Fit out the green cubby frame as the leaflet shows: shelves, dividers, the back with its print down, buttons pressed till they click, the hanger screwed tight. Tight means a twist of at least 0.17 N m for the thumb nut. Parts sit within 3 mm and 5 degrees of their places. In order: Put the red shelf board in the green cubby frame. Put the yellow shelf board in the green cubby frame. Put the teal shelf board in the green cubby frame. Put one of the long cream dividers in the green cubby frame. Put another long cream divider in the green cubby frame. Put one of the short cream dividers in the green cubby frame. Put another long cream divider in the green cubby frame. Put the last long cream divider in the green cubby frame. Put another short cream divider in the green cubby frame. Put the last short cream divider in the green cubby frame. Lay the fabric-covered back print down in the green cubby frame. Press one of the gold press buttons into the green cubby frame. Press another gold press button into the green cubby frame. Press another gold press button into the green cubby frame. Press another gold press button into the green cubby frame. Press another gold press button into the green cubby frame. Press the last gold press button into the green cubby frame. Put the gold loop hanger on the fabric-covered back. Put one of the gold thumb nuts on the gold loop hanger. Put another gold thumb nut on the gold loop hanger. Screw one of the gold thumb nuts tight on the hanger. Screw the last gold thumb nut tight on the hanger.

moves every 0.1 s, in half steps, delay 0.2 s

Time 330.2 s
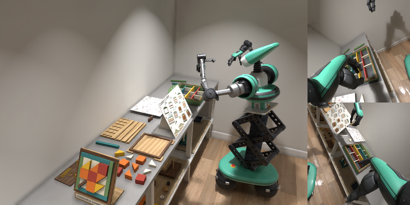C525 R698686847500600500401500487096t515488623i523606624m506606625r490540566l478539560e769703873 L609693785500600500480500402018t515469625i524436625m507436625r490460566l479461559e612704705

B508534580
B507533576
B507531570
B506527562
B505522551
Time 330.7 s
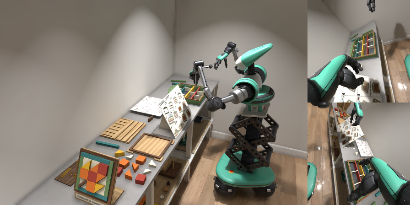C525 R658686823500600500408500460096t515488623i523606624m506606625r490540566l478539560e720702868 L590693740500600500507500400018t515469625i524436625m507436625r490460566l479461559e615704664

B504516538
B503510524
B502504512
B503503510
B507505519
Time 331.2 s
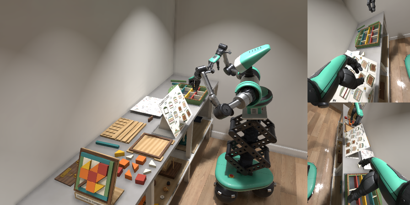C525 R639686804500600500416500446096t515488623i523606624m506606625r490540566l478539560e692702859 L585693710500600500524500403018t515469625i524436625m507436625r490460566l479461559e622704640

B511509534
B515512547
B519516558
B522519567
B523521575
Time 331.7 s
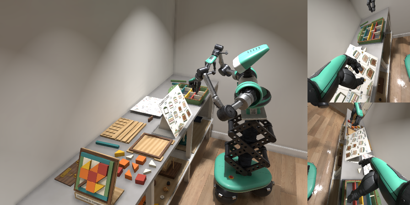C525 R628686796500600500421500439096t515488623i523606624m506606625r490540566l478539560e676703854 L583693698500600500532500405018t515469625i524436625m507436625r490460566l479461559e626704630

B524522579
B525523581
B525523580
B524521576
B522519569
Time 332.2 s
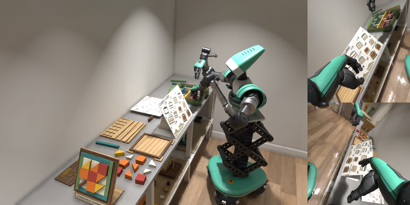C525 R600686765500600500440500420096t515488623i523606624m506606625r490540566l478539560e631702834 L582693658500600500556500417018t515469625i524436625m507436625r490460566l479461559e641704604

B519516561
B516514550
B512510537
B507506522
hold
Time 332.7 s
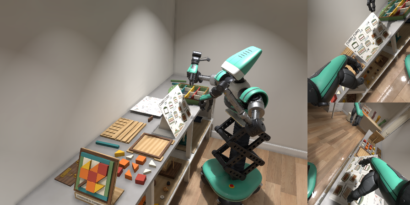C525 R583686732500600500460500408096t515488623i523606624m506606625r490540566l478539560e597702807 L589693624500600500573500432018t515469625i524436625m507436625r490460566l479461559e660704585

hold
hold
hold
hold
hold
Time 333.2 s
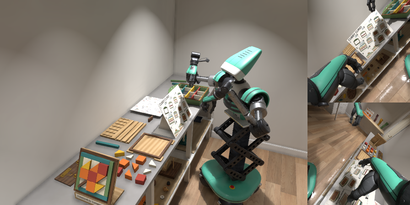C525 R581686727500600500463500407096t515488623i523606624m506606625r490540566l478539560e592702801 L592693619500600500576500435018t515469625i524436625m507436625r490460566l479461559e663704583

hold
hold
R498500514t500504501i500493501m500496500e517496526
R491502531498502501500t500509501i500487501m500490500e538490548
R483504560493506504500t500511501i501486501m500488500
